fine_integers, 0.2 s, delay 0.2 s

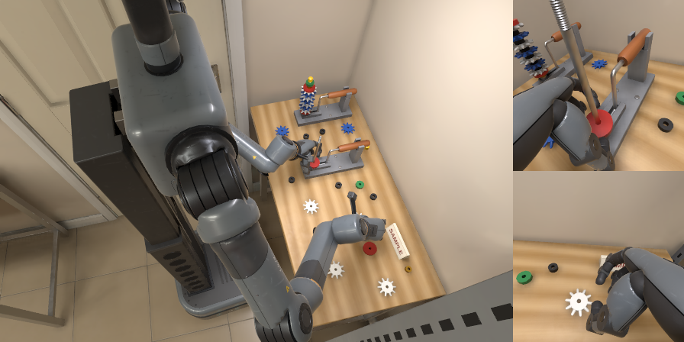R 501 -210 76, 7 45 -89, 89 -43 -15, 14, tips 17 25 107, 26 67 109, 6 44 75, -13 40 67. L 440 54 52, 28 -29 -91, -66 -75 4, 31, tips 17 -14 108, 27 -78 110, 6 -44 68, -13 -41 61. Base. Camera 72 -495 1129, 13 47 -87, 95 -30 -2
50120,-21037,7619,-23499,-14215,-4306,1400,1701,2511,10745,2582,6730,10883,560,4392,7482,-1312,4036,6663,44031,5410,5216,27233,-10173,5587,3068,1742,-1401,10836,2684,-7840,10983,560,-4396,6812,-1333,-4125,6061,0,0,0

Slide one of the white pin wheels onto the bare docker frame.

50108,-21029,7627,-23500,-14215,-4307,1406,1704,2470,10742,2620,6767,10878,560,4400,7404,-1333,4032,6586,43868,5331,5305,27236,-10174,5583,3185,1750,-1334,10865,2650,-7946,11004,560,-4396,7412,-1319,-4048,6691,-8,0,-2
